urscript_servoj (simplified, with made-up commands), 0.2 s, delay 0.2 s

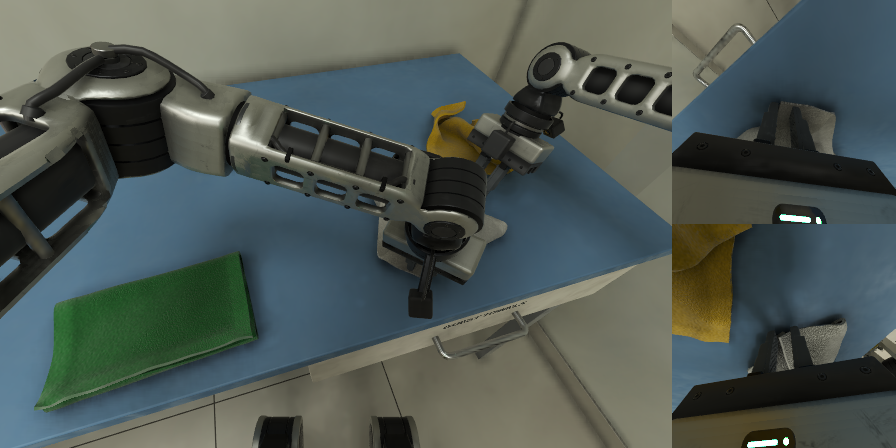R joints 82 43 -93 67 108 -83 -102, 504 -251 827, -19 28 -94, -83 -56 0, 19. L joints 85 -5 -103 96 69 -73 74, 350 -131 817, 22 -14 -97, 53 85 0, 18. Torso joints 358. Base. Head 0 52. Camera 115 0 1224, 62 0 -79, 0 -100 0
right: servoj([1.4241, 0.7503, -1.6270, 1.1763, 1.8773, -1.4504, -1.7814])
right: rq_move(210)
left: servoj([1.4861, -0.0879, -1.8023, 1.6679, 1.2088, -1.2752, 1.2888])
left: rq_move(213)
set_torso([0.358])
set_base([0.000, 0.000, 0.0000])
set_head([0.0013, 0.9062])

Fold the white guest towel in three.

right: servoj([1.4239, 0.7520, -1.6263, 1.1776, 1.8765, -1.4507, -1.7818])
right: rq_move(233)
left: servoj([1.4859, -0.0726, -1.8046, 1.6767, 1.2059, -1.2708, 1.2831])
left: rq_move(235)
set_base([0.000, 0.000, 0.0004])
